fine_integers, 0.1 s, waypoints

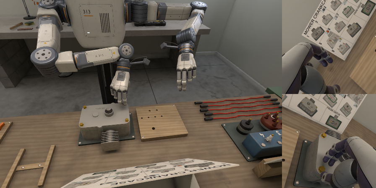R 458 100 129, 5 -1 -100, 95 -32 5, 19, tips 15 30 125, 24 64 125, 7 64 126, -10 40 66, -21 39 59. L 491 361 217, 32 10 -94, -87 44 -25, 50, tips 15 -15 124, 24 -79 126, 6 -79 125, -10 -40 66, -21 -39 60. Base. Camera 991 80 604, -76 14 -63, 16 99 3
45782,10049,12908,25223,18110,483,1867,1475,2987,12454,2413,6353,12526,662,6356,12557,-960,3990,6646,-2133,3910,5943,49067,36115,21708,-15086,23698,-1278,4965,1457,-1465,12441,2353,-7932,12560,611,-7929,12539,-966,-4044,6598,-2117,-3925,5951,0,0,0

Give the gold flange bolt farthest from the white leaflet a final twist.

45800,4709,14999,21022,22615,1257,1855,1471,2996,12454,2402,6334,12529,584,6275,12509,-966,4000,6646,-2114,3907,5943,49048,36086,21736,-15109,23652,-1235,4979,1460,-1473,12442,2349,-7955,12555,605,-7981,12531,-987,-4006,6535,-2112,-3901,5949,-3,-20,1
